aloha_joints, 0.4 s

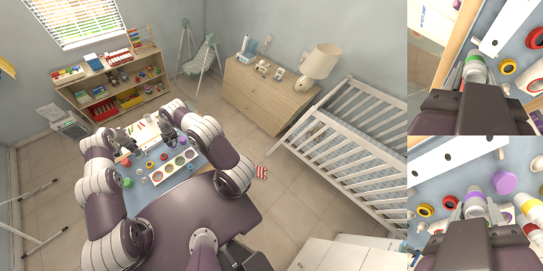R joints -14 62 27 62 0 30 16, 507 -74 99, -1 0 -100, -3 -100 0, 52. L joints -2 82 3 57 0 39 -59, 577 170 89, 0 1 -100, -88 -48 -1, 52. Torso joints 855. Base. Camera 2 -37 936, 45 -26 -85, -50 -87 0
[-0.036, 1.428, 0.044, 0.991, -0.007, 0.674, -1.025, 0.55, -0.251, 1.076, 0.476, 1.075, 0.009, 0.522, 0.273, 0.55, 0.855, 0.000, 0.000, 0.000]

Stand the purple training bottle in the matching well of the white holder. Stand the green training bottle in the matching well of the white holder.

[-0.036, 1.430, 0.043, 0.989, -0.007, 0.675, -1.026, 0.53, -0.205, 0.749, 0.634, 1.403, 0.011, 0.366, 0.224, 0.53, 0.855, 0.000, 0.000, 0.000]
